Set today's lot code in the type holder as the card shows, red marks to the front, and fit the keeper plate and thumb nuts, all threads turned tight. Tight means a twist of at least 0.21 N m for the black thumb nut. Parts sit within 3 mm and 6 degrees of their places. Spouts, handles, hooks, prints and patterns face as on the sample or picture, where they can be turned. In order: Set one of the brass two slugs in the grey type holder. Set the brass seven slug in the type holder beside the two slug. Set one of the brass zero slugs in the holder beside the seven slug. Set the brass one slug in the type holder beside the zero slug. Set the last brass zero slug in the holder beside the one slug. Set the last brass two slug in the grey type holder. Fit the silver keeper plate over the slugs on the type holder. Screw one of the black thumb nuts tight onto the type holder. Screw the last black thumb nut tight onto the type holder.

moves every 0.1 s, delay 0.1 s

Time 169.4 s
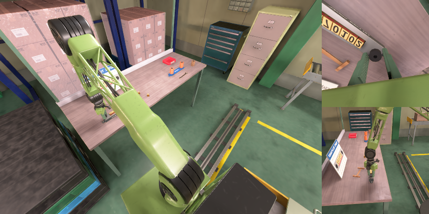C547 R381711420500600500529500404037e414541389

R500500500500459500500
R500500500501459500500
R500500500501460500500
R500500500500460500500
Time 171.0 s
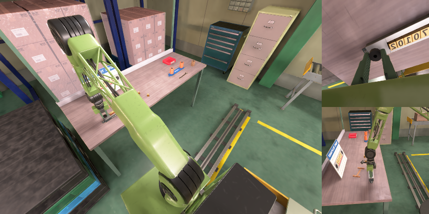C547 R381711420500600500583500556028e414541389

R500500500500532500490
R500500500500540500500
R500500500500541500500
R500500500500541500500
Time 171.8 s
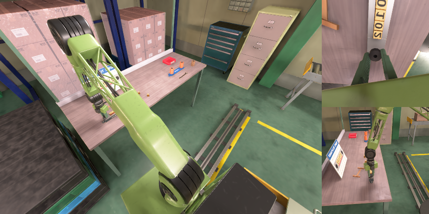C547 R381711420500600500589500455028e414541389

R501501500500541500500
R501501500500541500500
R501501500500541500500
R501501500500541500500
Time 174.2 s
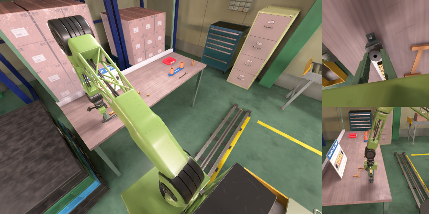C547 R381711420500600500450500586028e414542389

R500502500500541500500
R500502500500541500500
R500502500500541500500
R500502500500541500500
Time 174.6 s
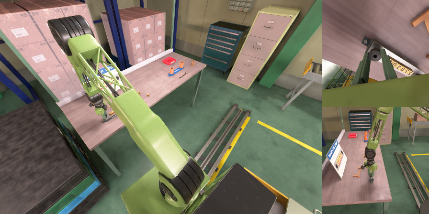C547 R381711420500600500501500600028e414541389

R500502500500541500500
R500503500500538500500
R500503500500523500500
R500502500500508500500
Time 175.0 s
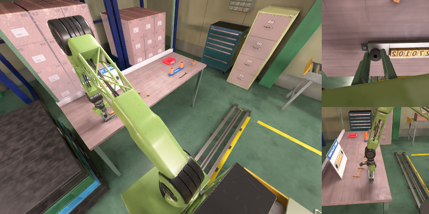C547 R381711420500600500554500584028e414542389

hold
R500502500500500500500
hold
R500502500500500500510
R500502500500499500509
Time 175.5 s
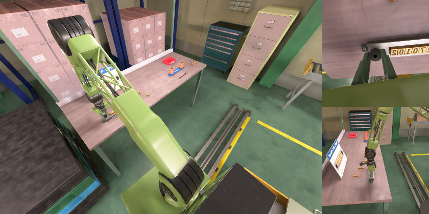C547 R381711420500600500557500582028e414541389

hold
hold
R500500500500497500500
R500500500500483500500
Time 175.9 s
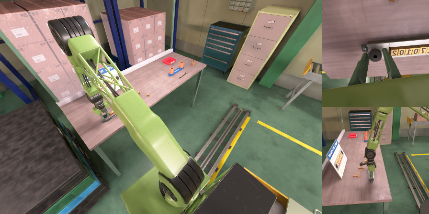C547 R381712420500600500556500583037e413542389

R500500500500468500500
R500500500500461500500
R500500500500460500500
R500500500500459500500
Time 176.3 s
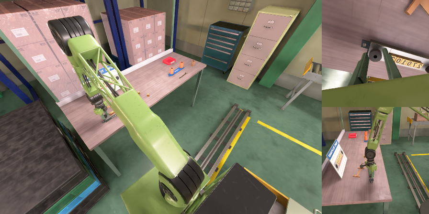C547 R381712420500600500513500599037e413542389

R500500500500459500500
R500500500500459500500
R500500500500460500500
R500500500500460500500
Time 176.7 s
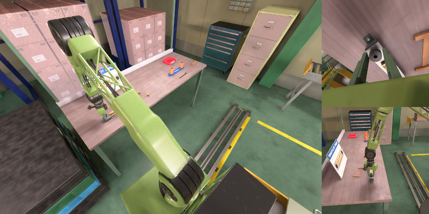C547 R382712420500600500447500585037e413542389

R500500500500459500500
R500500500500459500500
R500500500500459500500
R500500500500459500500
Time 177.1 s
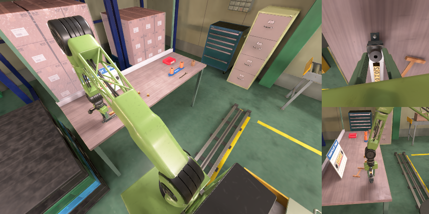C547 R381712420500600500408500540037e413542389

R500500500500460500500
R500500500500460500500
R500500500500459500500
R500500500500459500500
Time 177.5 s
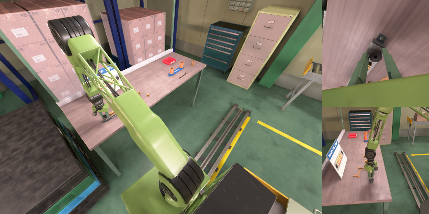C547 R382712420500600500401500488037e413542389

R500499500500459500500
R500500501500460500500
R500500500500460500500
R500500500500459500500
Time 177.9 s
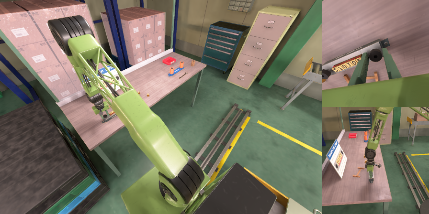C547 R382712420500600500430500428037e414542389

R500499500500459500500
R500500500500459500500
R500500500500459500500
R500500500500459500500
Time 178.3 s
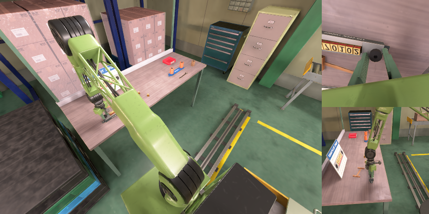C547 R382712420500600500477500403037e414542389

R500500500500460500500
R500500500500460500500
R500500500500459500500
R500500500500459500500
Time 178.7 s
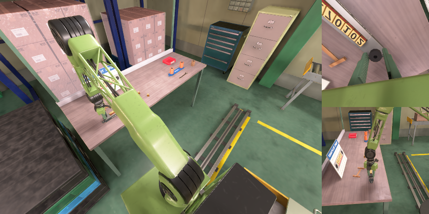C547 R382711420500600500536500407037e414542389

R500500500501459500500
R500500500501459500500
R500499500500460500500
R500500500500460500500
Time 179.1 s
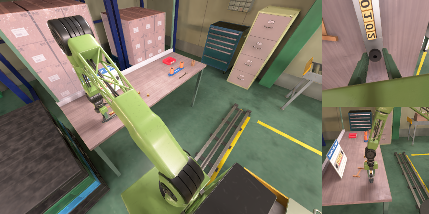C547 R382711420500600500583500445037e414542389

R500500500500459500500
R500500500500459500500
R500500500500460500500
R500500500500460500500
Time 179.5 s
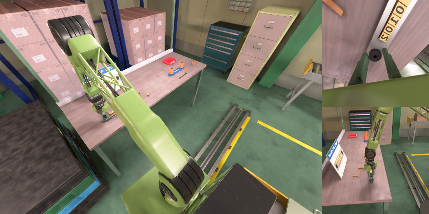C547 R382711420500600500600500502037e414542389

R500500500500459500500
R500500500500462500484
R500500500500476500500
hold
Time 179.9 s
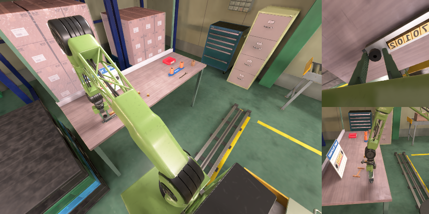C547 R382711420500600500584500555034e414542389

hold
R500499500500503500500
R500499500500517500500
R500499500500532500500
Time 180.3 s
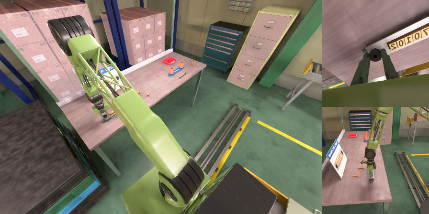C547 R381711420500600500584500554030e414542389

R500499500500540500500
R500500500500541500500
R500500500500541500500
R500500500500541500500
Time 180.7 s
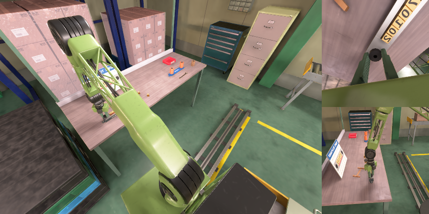C547 R381712420500600500600500499030e414542389

R501500500500541500500
R501500500500540500500
R501500500500540500500
R501500500500541500500
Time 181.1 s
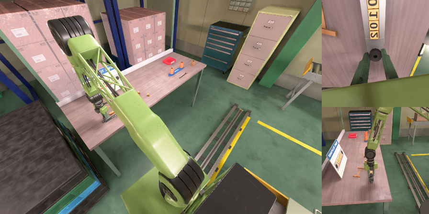C547 R381712420500600500581500442030e414542389

R501500500500541500500
R501500500500541500500
R501500500500541500500
R501500500500541500500
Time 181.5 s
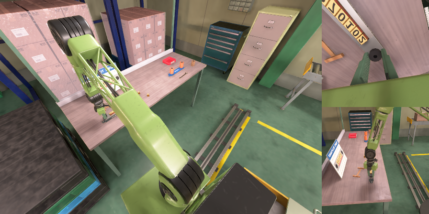C547 R381712420500600500533500406030e414542389

R501500500500541500500
R501500500500540500500
R501500500500540500500
R501500500500541500500
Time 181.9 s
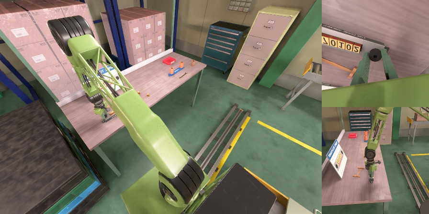C547 R381712420500600500467500406030e414542389

R501500500500541500500
R501500500500541500500
R501501500500541500500
R501501500500541500500
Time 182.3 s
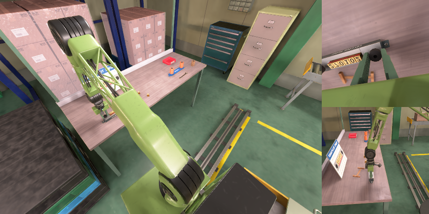C547 R381712420500600500423500436030e414542389

R501501500500541500500
R501501500500540500500
R501501500500540500500
R501501500500541500500
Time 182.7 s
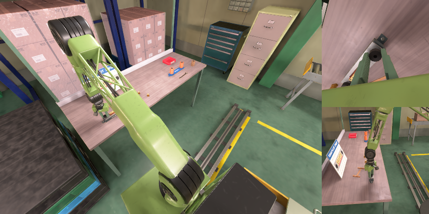C547 R381712421500600500400500491030e414542389

R501501500500541500500
R500501500500541500500
R500501500500541500500
R500501500500541500500
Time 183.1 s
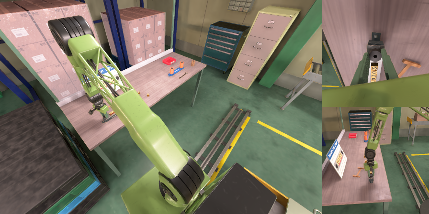C547 R381712420500600500417500556030e413542389

R500501500500540500500
R500501500500540500500
R500501500500541500500
R500501500500541500500
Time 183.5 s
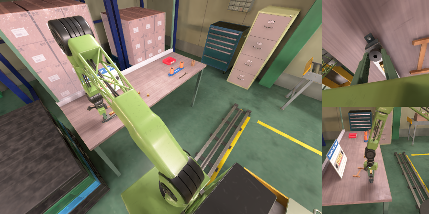C547 R381712420500600500456500590030e413542389

R500501500500541500500
R500501500500541500500
R500501500500541500500
R500502500500541500500
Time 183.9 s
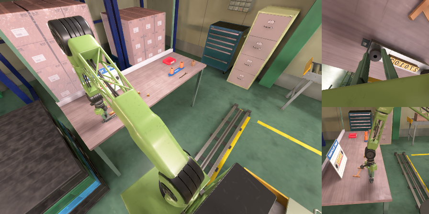C547 R381712420500600500524500597030e413542389

R500502500500538500500
R500502500500523500500
R500502500500508500500
hold
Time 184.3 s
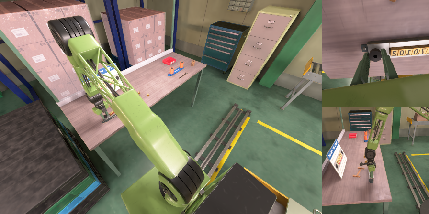C547 R381712420500600500557500583030e413542389

R500501500500500500500
hold
R500501500500500500510
R500501500500500500507
R500501500
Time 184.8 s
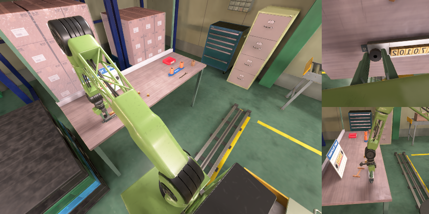C547 R381712420500600500557500582037e413542389

hold
R500500500500496500500
R500500500500482500500
R500500500500467500500
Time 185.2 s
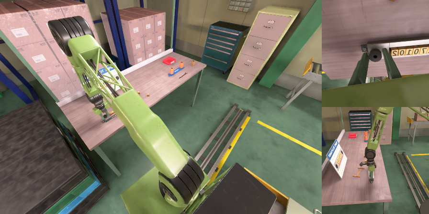C547 R382712420500600500555500583037e413542389

R500500500500460500500
R500500500500459500500
R500500500500459500500
R500500500500458500500
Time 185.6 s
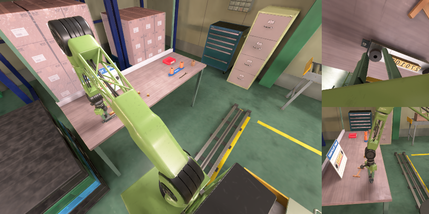C547 R382712420500600500505500600037e413542389

R500499500500458500500
R500499500500458500500
R500500500500459500500
R500500500500459500500
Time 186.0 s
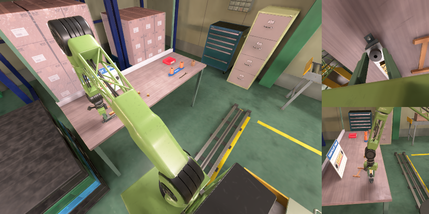C547 R381712420500600500445500584037e413542389

R500500500500458500500
R500500500500458500500
R500500500500459500500
R500500500500459500500
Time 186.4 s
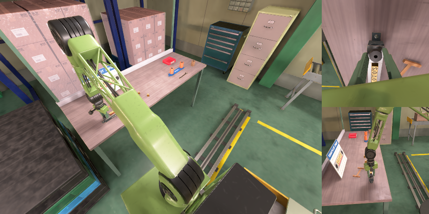C547 R382712420500600500404500529037e413542389

R500499500500458500500
R500500501500458500500
R500500501500459500500
R500500500500459500500
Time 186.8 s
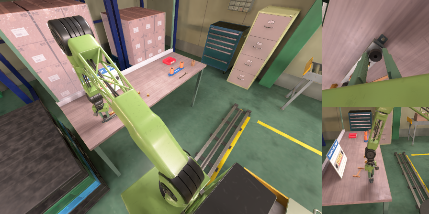C547 R382712420500600500403500475037e414542389

R500499499500458500500
R500499500500458500500
R500500500500458500500
R500500500500459500500
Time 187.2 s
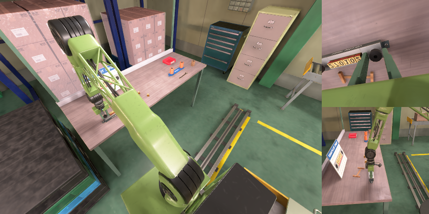C547 R382712420500600500441500419037e414542389

R500500500500468500500
R500500500500484500500
hold
hold
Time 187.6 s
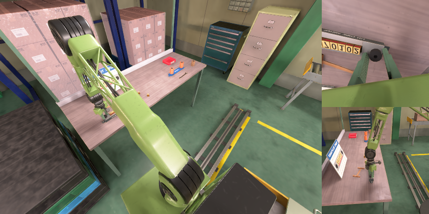C547 R382712420500600500475500403037e414542389

R500500500500500500484
hold
hold
hold
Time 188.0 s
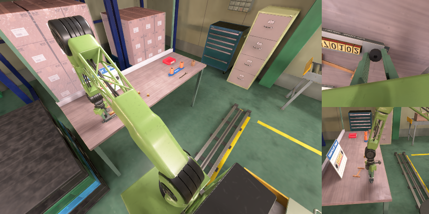C547 R382712420500600500475500403028e414542389

hold
hold
R500500500500500500490
hold
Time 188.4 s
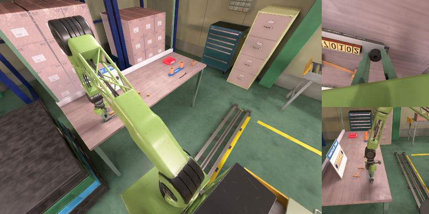C547 R382712420500600500475500403028e414542389

hold
hold
hold
R500500500500517500500
R500500500500535500500
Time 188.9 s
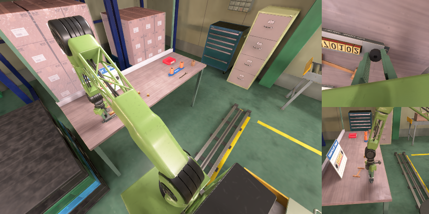C547 R382712420500600500473500404028e414542389

R500500500500541500500
R500500500500541500500
R500500500500542500500
R500501500500542500500
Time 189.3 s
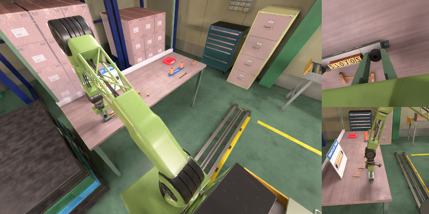C547 R382712420500600500423500437028e414542389

R500501500500541500500
R500501501500541500500
R500501501500542500500
R500501501500542500500
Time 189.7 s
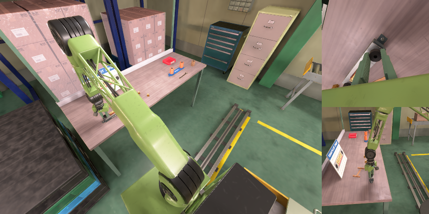C547 R381712420500600500400500493028e413542389

R500501500500541500500
R501502500500541500500
R501502501500542500500
R501502501500538500500
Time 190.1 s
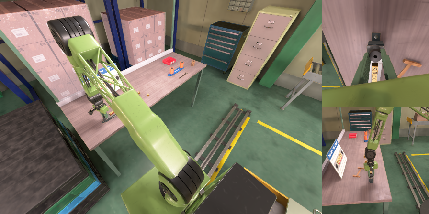C547 R381712420500600500418500557028e413542389

R501502500500523500500
hold
hold
R501502500500503500511
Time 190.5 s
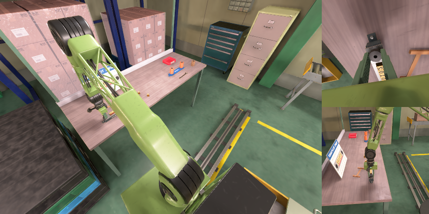C547 R381712420500600500430500571028e413542389

hold
hold
hold
hold
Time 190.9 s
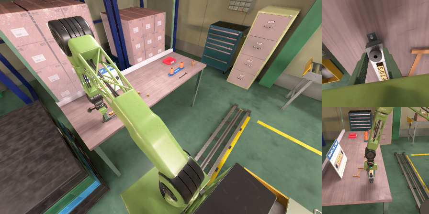C547 R382712420500600500431500573039e413542389

hold
R500496500
R500491500500500500531
R501485500
R503479498
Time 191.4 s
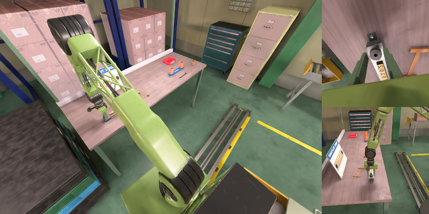C547 R382710420500600500431500573045e414541389

R509472492
R515467486
R517467483
R517471484
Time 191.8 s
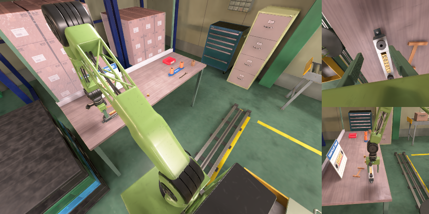C547 R386697416500600501431499573070e419531384

R512480488
R507489493
R503496497
hold
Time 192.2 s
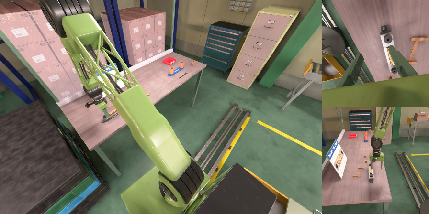C547 R391690412500600500431499573070e424521379

hold
hold
hold
hold
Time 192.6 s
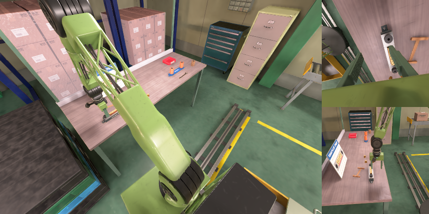C547 R391690412500600500431500573070e425521379

hold
hold
hold
hold
